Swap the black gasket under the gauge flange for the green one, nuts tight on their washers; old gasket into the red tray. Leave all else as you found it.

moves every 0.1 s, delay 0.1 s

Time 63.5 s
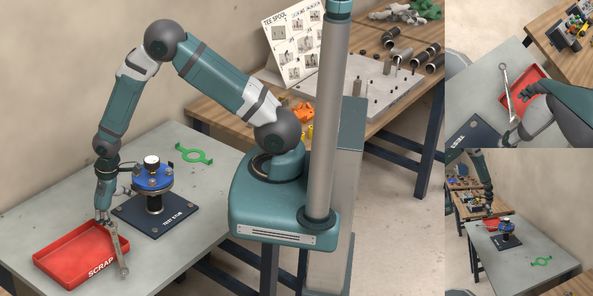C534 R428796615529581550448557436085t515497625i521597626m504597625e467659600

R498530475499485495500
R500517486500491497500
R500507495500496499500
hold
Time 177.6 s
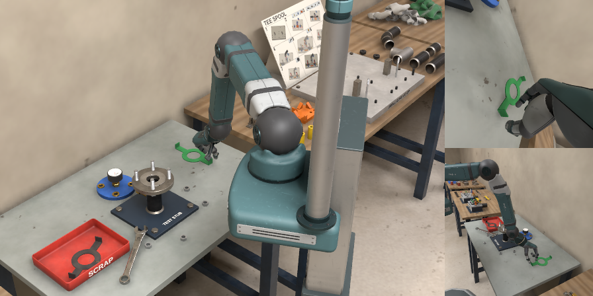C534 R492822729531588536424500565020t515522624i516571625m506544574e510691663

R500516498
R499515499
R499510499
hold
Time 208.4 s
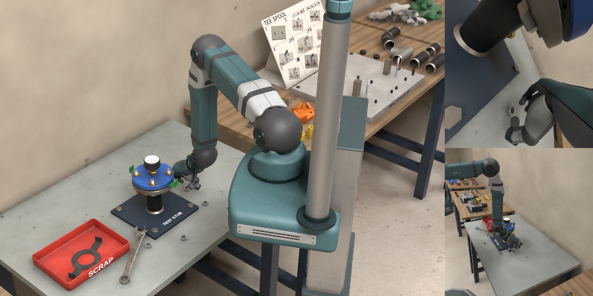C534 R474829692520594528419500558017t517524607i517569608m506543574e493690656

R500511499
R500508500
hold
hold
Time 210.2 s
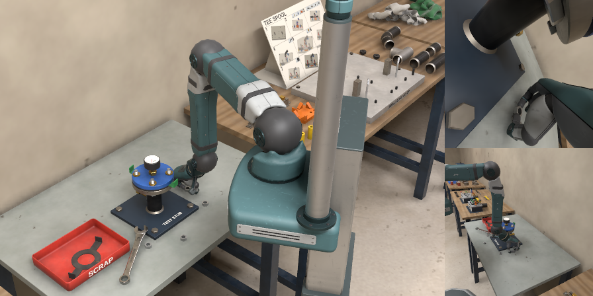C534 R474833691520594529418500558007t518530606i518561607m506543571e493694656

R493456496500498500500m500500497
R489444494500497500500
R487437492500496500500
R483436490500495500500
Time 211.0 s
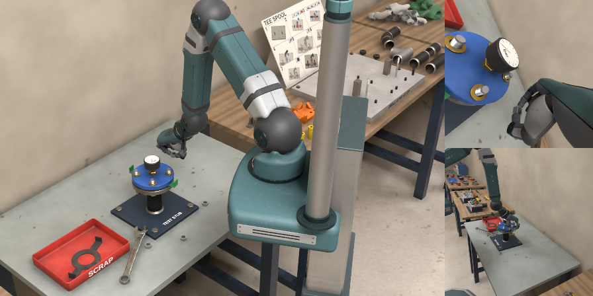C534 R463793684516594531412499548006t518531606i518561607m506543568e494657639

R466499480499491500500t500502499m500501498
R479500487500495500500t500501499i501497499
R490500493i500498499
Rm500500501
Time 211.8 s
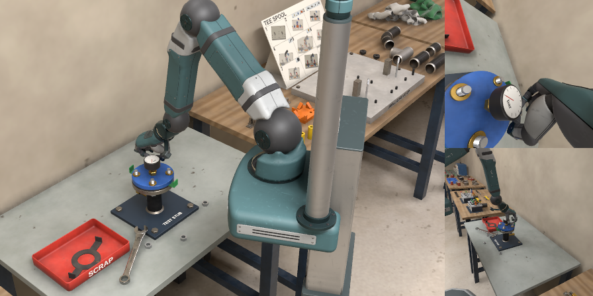C534 R448790676513594533407500537007t517531606i518561608m506544567e488656632

R499506500
R499507500
R500505500
R500503500
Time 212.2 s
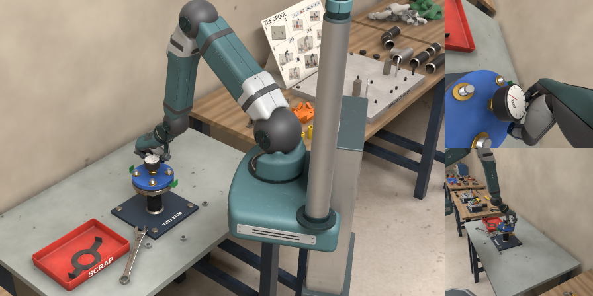C534 R448792676512594533407500537007t517531606i518561608m506544567e487657633

hold
hold
hold
Ri500499500
Rt500500501i500499500
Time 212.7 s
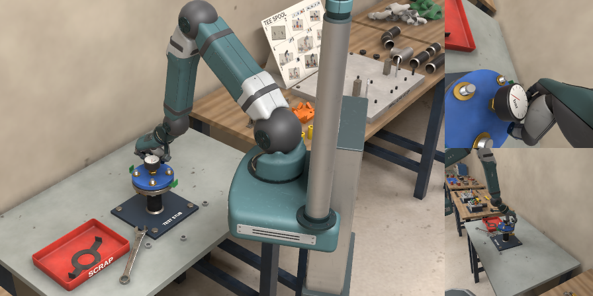C534 R448793676512594533407499537007t517531606i518561608m506544567e487658633

Rt500498500i500502500
Rt500495500i500504500
Rt499492499i499508499m500500502
Rt499494501m500499504
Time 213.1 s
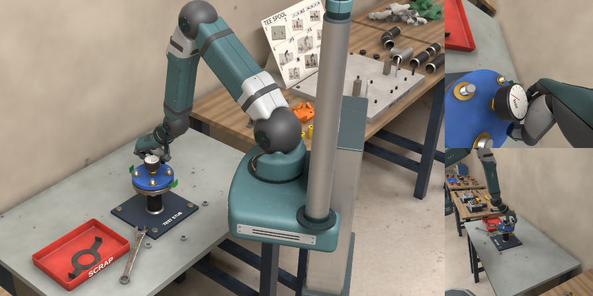C534 R448793676512594533407499537011t517528606i518564608m506544567e487658633

Rt499498501m500499505
Ri500501500m500499505
R501496500t500501500m500500503
R503487500499502500500m500500502
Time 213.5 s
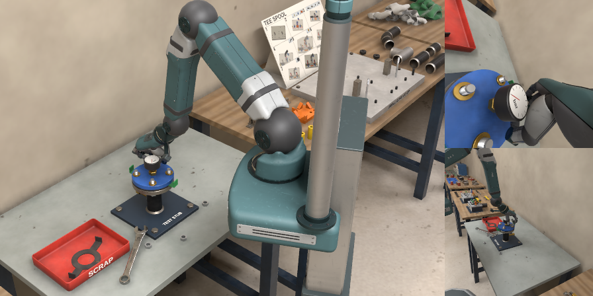C534 R448793676512594533407499537017t516524607i517570607m506543573e487658633

R515484499496508503500
R535487497491519507500
R552495496488529511500
R561501495486535513500
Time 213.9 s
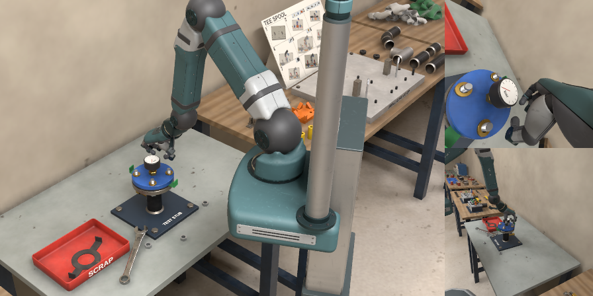C534 R457788675511597523415497553017t517524607i517569607m506543574e492653632

R559515496487534512500
R550535497489529510500
R539552498492523508500
R530561499495518506500
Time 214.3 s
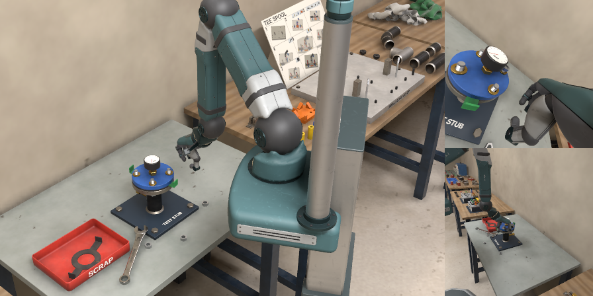C534 R478797671500600503447497585017t517524607i517569607m506543574e500655640

R524561499497514505500
R521558498497511504500
R516548499498509503500
R512535500498507502500
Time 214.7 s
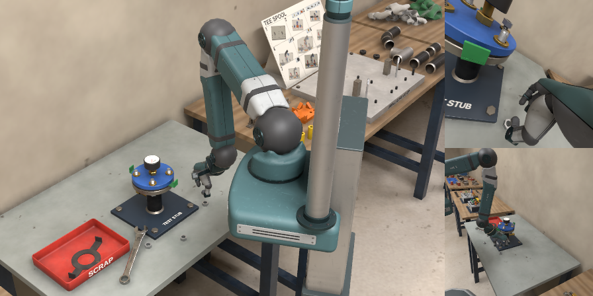C534 R487821671493600498464499593017t517524607i517569607m506543574e499679655

R508520500499504501500
R504508500500502501500
hold
R500500500500500500500
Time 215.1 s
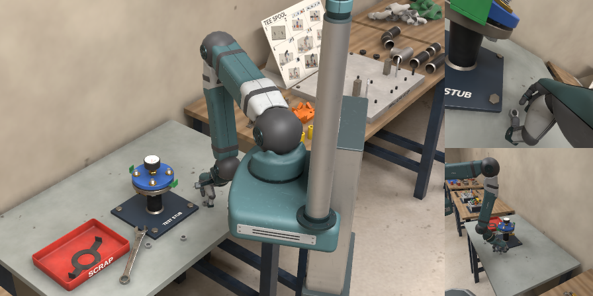C534 R489829670491600498469500595017t517524607i517569607m506543574e500690659

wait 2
R489500496500496500500
R477500492500493500500
R470500489500491500500
R471500489500491500500
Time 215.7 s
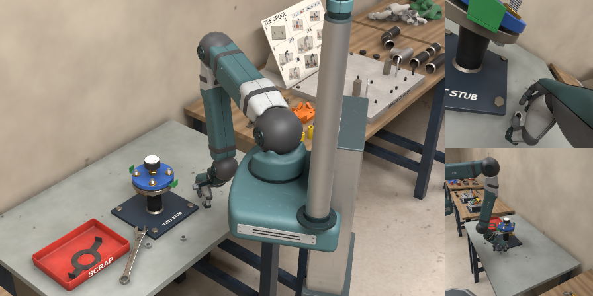C534 R485829669492600497465500594017t517524607i517569607m506543574e496690658

R481500493
R492500497
hold
hold
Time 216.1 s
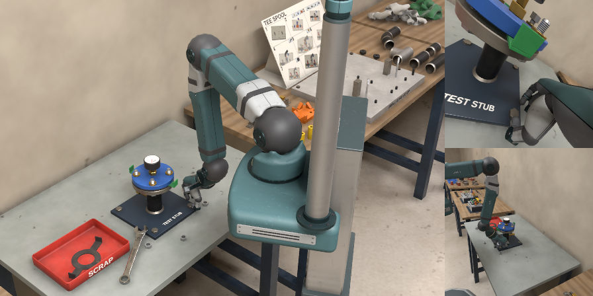C534 R477829666492600497457500590017t517524607i517569607m506543574e491689654

hold
R511500504500503500500
R523500509500507500500
R530500512500509500500
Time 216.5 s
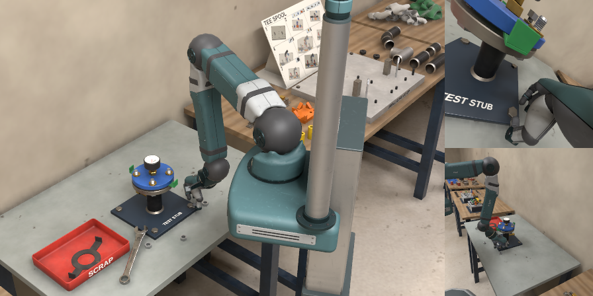C534 R480829667492600497460500592017t517524607i517569607m506543574e492690655

R528500511500509500500
R518500507
hold
hold
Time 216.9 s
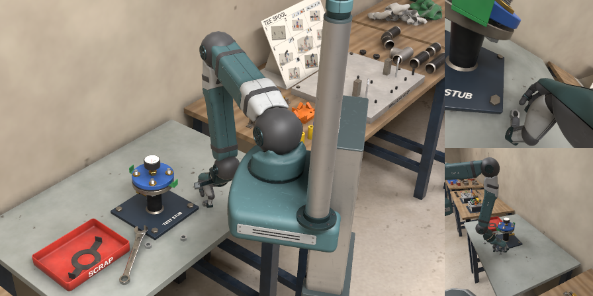C534 R489829671491600497469500595017t517524607i517569607m506543574e499690659

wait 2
R501504501
R501509501
R501512501
R501511500
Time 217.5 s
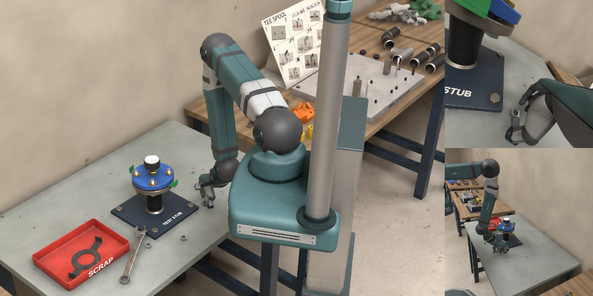C534 R489831671492600498469500595017t517524607i517569607m506543574e500692660

R500507500
hold
hold
hold
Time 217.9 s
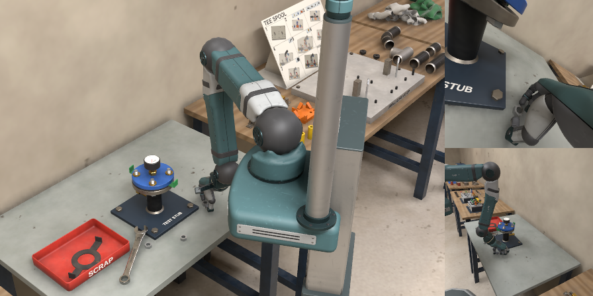C534 R489834671492600498469500595017t517524607i517569607m506543574e500695660

Rt501505500i500495501
hold
hold
Ri501494500
Rt500501500i501494500
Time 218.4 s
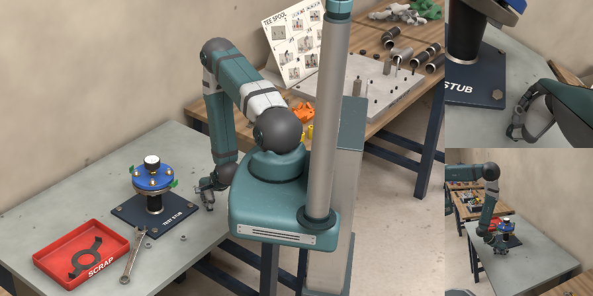C534 R489833671492600498469500595010t517529607i517565608m506543574e500695660

Rt500497500
Rt500499499i500499499
Rt500502498i500498498m500500498
R500495500m500500497
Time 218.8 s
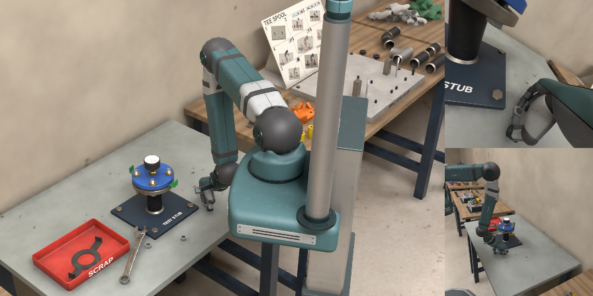C534 R489834671492600498469500595009t517527606i518561608m506543574e500695660

R500486500t500503499i500497499m500500497
R497472499m500500497
R493457498500498500500t500502500m500500497
R489445497500497500500i500496499m500500497
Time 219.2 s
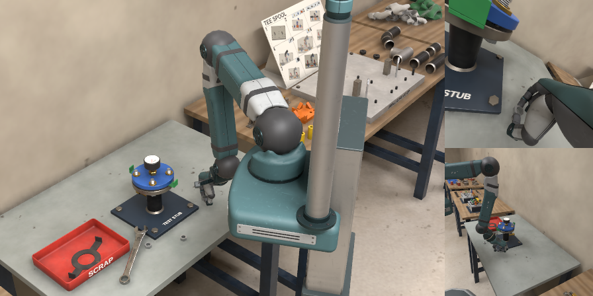C534 R488826671491600498469500595007t517530606i518561608m506543570e500689659

R486438496500496500500m500500497
R481436495500495500500
R474438493500493500500
R464452490500490500500i501496498m500501498
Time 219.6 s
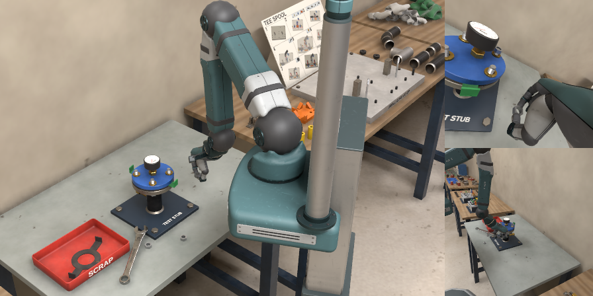C534 R482801669492600497463499593007t517530607i518560608m506543567e500664648

R454474487499488500500
R453492487499488500500
R462499490500490500500
R476499493500494500500
